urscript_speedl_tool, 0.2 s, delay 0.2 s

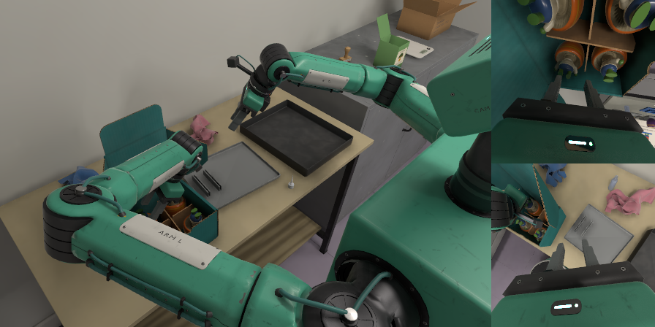R -4 597 823, -47 88 3, 11 3 99, 35. L -224 762 641, -47 86 -20, 54 10 -84, 46. Base. Camera 906, 3 68 74, 100 -4 0

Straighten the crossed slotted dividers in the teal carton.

speedl(in_tool([0.000, 0.000, 0.000, 0.00, 0.00, 0.00]), a=5) # right
rq_move(173) # right
speedl(in_tool([0.024, 0.024, -0.020, 0.03, 0.64, -0.26]), a=5) # left
rq_move(158) # left
set_base([0.000, 0.000, 0.00])
